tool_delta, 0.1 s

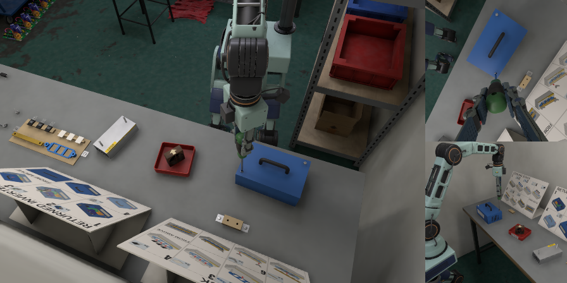R 43 632 393, 0 100 -1, 39 -1 -92, 30. Base. Camera 875, -5 84 53, 100 5 0

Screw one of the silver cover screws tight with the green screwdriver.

R500499505500501560470 B500500500
